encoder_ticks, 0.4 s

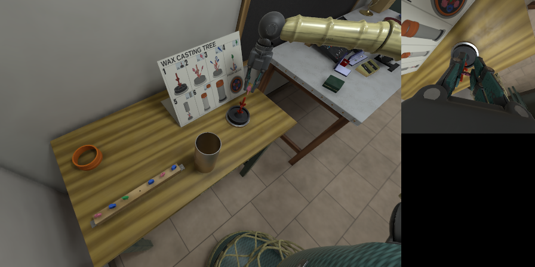R joints 126 68 53 103 114 85 -85, 668 -444 162, -11 19 -97, -92 -40 2, 20. Torso joints 589. Base. Camera 414 147 707, 35 -40 -85, -69 -72 6
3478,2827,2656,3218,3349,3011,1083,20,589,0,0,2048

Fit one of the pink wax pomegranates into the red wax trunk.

3446,2831,2645,3224,3349,2959,1083,15,589,0,0,2048
